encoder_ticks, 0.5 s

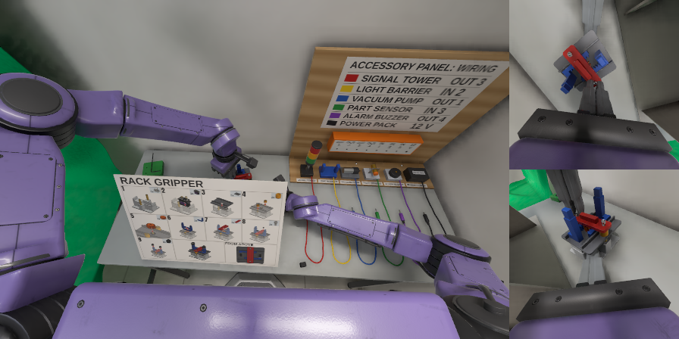R joints 33 44 103 107 -161 -14 -147, 454 15 871, 47 77 -42, 85 -52 0, 0. L joints 110 21 46 99 91 62 -76, 482 97 925, 0 0 -100, -83 56 0, 6. Torso joints 836. Base. Head 1 58. Camera 119 2 1538, 54 1 -84, 3 -100 0
2425,2544,3217,3263,213,1890,378,0,3304,2284,2570,3169,3080,2748,1181,6,836,0,0,2048,2065,2703

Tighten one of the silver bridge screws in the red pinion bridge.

2430,2543,3211,3259,218,1886,378,0,3316,2283,2559,3192,3081,2736,1875,21,835,0,0,2048,2065,2702
